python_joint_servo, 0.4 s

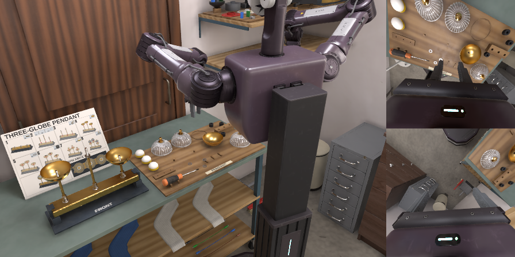R joints -23 129 23 110 -76 32 157, 423 -373 364, -7 -3 -100, 48 88 -5, 110. L joints 110 25 -121 96 -66 15 13, 496 107 233, 0 1 -100, 54 -84 -1, 36. Torso joints 856. Base. Camera -818 567 933, 83 -28 -49, -34 -94 -4
right.servo_j([-0.405, 2.248, 0.399, 1.912, -1.327, 0.554, 2.735])
right.gripper.move(0.110)
left.servo_j([1.914, 0.428, -2.103, 1.683, -1.155, 0.264, 0.224])
left.gripper.move(0.036)
torso.move(0.856)
base.move(0.000, 0.000, 0.000)

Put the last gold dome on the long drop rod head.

right.servo_j([-0.414, 2.259, 0.408, 1.911, -1.324, 0.557, 2.744])
left.servo_j([1.913, 0.436, -2.107, 1.681, -1.151, 0.264, 0.216])
base.move(-0.001, -0.023, -0.065)
